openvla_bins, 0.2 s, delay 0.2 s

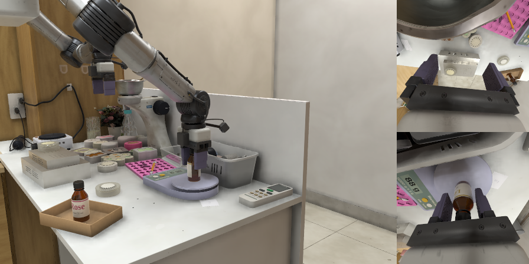R -12 88 991, 1 98 19, 61 14 -78, 49. L -349 -151 1263, 2 98 19, 61 14 -78, 94. Camera 364, -2 -98 -19

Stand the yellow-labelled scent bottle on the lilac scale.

128 113 125 128 128 128 172 128 128 128 128 128 128 255
